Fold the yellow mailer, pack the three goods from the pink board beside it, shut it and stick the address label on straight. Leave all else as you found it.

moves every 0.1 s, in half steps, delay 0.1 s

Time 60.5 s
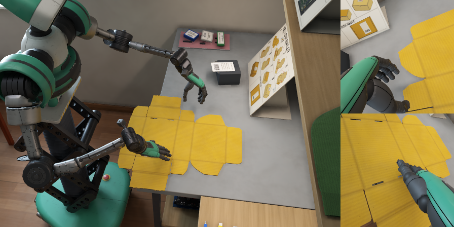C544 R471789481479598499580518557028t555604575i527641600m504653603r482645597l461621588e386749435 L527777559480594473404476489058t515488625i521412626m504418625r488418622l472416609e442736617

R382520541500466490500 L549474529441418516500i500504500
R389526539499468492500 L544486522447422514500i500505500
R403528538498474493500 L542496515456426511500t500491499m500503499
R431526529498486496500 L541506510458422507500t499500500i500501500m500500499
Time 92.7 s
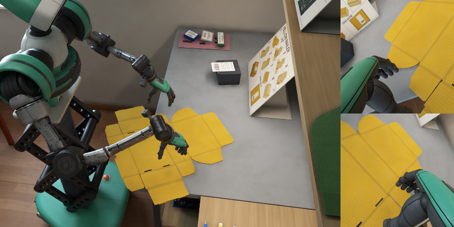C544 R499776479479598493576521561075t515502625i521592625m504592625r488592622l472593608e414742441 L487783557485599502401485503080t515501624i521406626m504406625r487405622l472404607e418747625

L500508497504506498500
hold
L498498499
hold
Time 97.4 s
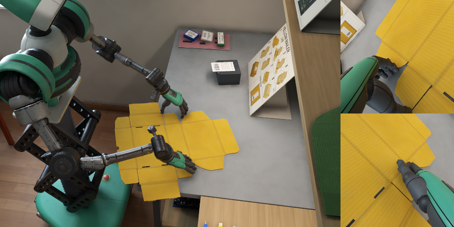C544 R498796473473596499587525542029t555604574i527643597m506652604r482645598l461621588e410746443 L503795552487599506402486514080t515501624i522407626m504406625r487405622l472404607e426748615

R489504491497508503500m497500499 L541504494e529490483
R489504494497508503500m497500498 L541506494500504503500i500496499
R488504496499508504500m497500498 L539506493
R487504494500508503500m497501496 L537506489502504501500
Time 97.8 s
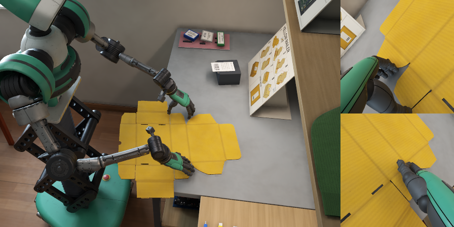C544 R496796472473596500590525537029t555604574i527643597m505652604r482645598l461620588e407747442 L511795551487599507402486516080t515501624i521406626m504406625r487405622l472404607e432747612

R487504494499508504500m498502495 L537506489502504501500
R488502493497508503500m499502495 L537506486
R491500495499506502500m500502495l499502497 L529506490500502503500
R496500499m500499500 L515506494
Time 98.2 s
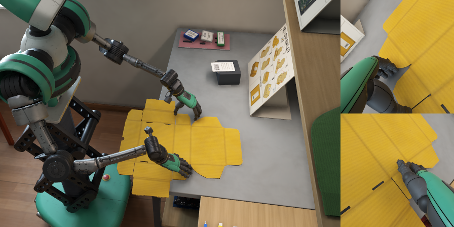C544 R494797471472596502591526532030t555604574i527643597m503655598r482645598l461621588e404748441 L518795549488599508403486519080t515501624i520406625m504406625r487405622l472404607e437745607

Rm501500501
Rm501498505
Li501495499
R501496498502500501500m501499503 L502502501t500498500i501500500m500503500r500503500l500502501
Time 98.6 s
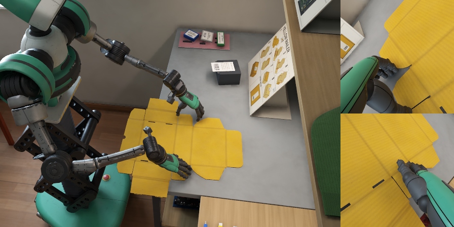C544 R493796471472596502592526531031t555604574i527643597m503656598r482645597l461620588e403748440 L520795548488599508403486520080t515501624i520406625m504406625r487405622l472404607e438745605

R499474494511496506500m501499502 L501480508t500492500i501508500m500509500r500508500l500507502
R495454491520488511500m502497504 L503456515499500502500t500488500i500512500m500512500r500512500l500511502
R465454495516478505500m501498503 L509440520493492502500t500499500i500501500m501500500r500505500l500505501
R427472505511470496500m500499501 L511444522485482506500t500491500i500504500m500502500r500505500l500504500
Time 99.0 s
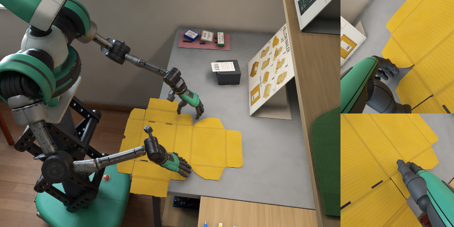C544 R493792470469595507590526536030t555604574i527643597m504654601r482645597l461620588e404746439 L520791549487599508403486519065t515494625i521413625m504414625r487413622l473412609e438744607

R392492516507462488500 L517448524474468510500t500499500i500503500m500503500r500502500
R378502520505458484500m500502498 L524450524464454512500t500497500r500503500
R378510528503460484500m500503497 L531454525453440516500t500497500i500502500m500501500
R382514531503464484500 L534460525448432517500t501484498i500508499m500503499
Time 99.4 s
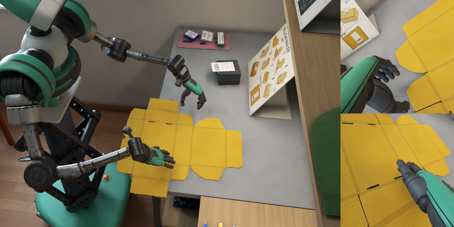C544 R474789472474596506580518558029t555604574i527643597m505651605r482645597l461620588e389746432 L524780553481598488402482502058t515490625i521417625m504417625r487417622l473416609e439743608

R382522538500466484500m500502497e394480479 L537468524445426517500t500499500i500501500m500501500
R381528540498468483500m500501498 L535472523445424517500
R391530540497474485500m500499500 L532480518447426514500
R407528536496482489500 L532488515453430511500t500503500i500499500
